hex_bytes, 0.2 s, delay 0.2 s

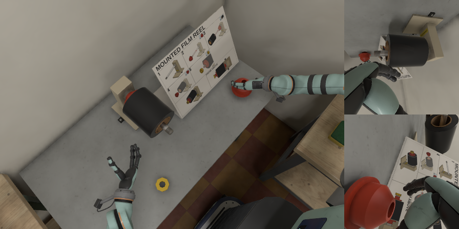R 281 963 565, -14 69 71, -98 0 -19, 81, tips 13 -15 101, 17 94 102, 3 94 103. L -192 767 198, -27 -46 84, -51 -67 -53, 81, tips 13 14 102, 18 -92 102, 3 -93 104. Base. Camera 1053, -4 92 39, 100 4 0

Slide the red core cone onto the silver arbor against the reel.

82C7F982E8008008000098018748187FF7B98158007E7804800800800800800800000800800800800800800800800800800800800
